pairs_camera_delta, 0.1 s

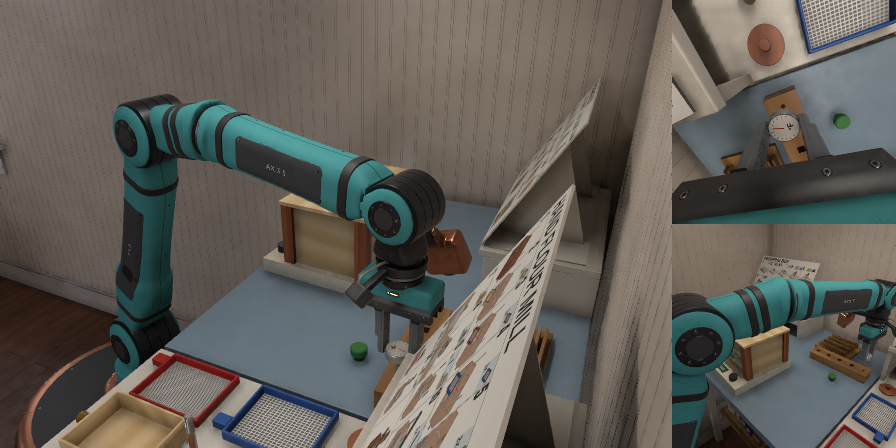R 91 180 791, 2 90 44, -85 -22 49, 38. Base. Camera 616, -2 -90 -44

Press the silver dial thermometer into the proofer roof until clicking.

position x=-1 y=-59 z=-3 rotation rx=-0.1 ry=+0.3 rz=+0.0 grip=-10
